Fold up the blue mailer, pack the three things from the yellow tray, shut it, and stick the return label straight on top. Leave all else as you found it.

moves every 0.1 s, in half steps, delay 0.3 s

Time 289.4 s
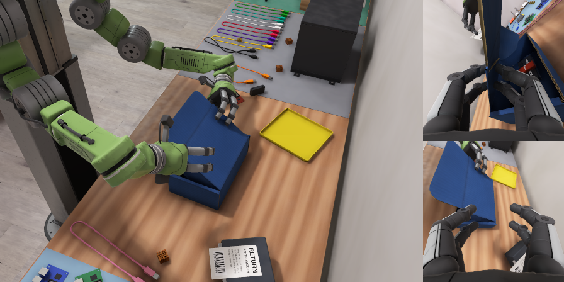C546 R496666397552561560585469458059t518462647i518537647m482538647r482462647e409639413 L513689452493509401442581511002t519508643i518490643m482490644r482506644e442669523

R499500503
R514500529499498503500e510520506 Le502498499
R534500564496496506500 Li500530480m500535476
R536494591495498512500
R523484605494500514500
R508476610493502517500
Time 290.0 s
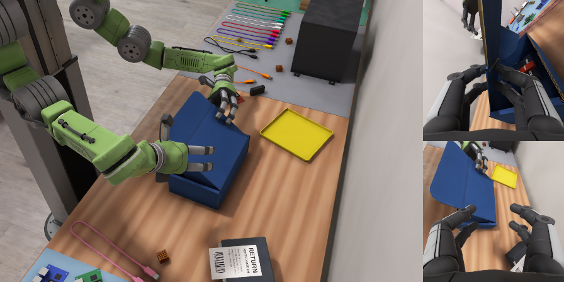C546 R499667401550562560586470459059t518462647i518537647m482538647r482462647e411642415 L513689452493509401442581511002t519508643i518490643m482490644r482506644e442669523

R497472611494502519500
R487478605493504517500
R478492596489504514500
R471514581486502503500
R467534563483502493500
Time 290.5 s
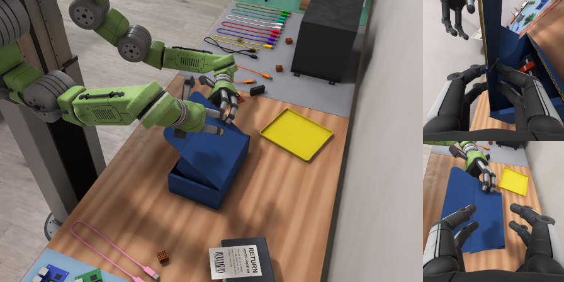C546 R503663426542572556589479460059t518462647i518537647m482538647r482462647e411644423 L513689452493509401442581511002t519508643i518490643m482490644r482506644e443669523

R464552545484502486500
R469562531487500482500
R483570515487500478500
R503576501487500473500r500495501 Lt500480489i500527482r500465474
R525570488496500488500r500494501
